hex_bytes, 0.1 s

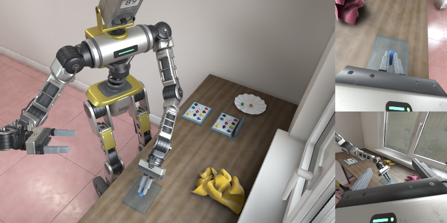R -310 726 639, 100 7 7, 9 -36 -93, 110. L -62 1026 638, -36 67 -65, -88 0 48, 11. Base. Camera 1821, 3 67 74, 100 -4 0

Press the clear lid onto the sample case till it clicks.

8008008008008008000008467AF6FE800800800FFF800800800
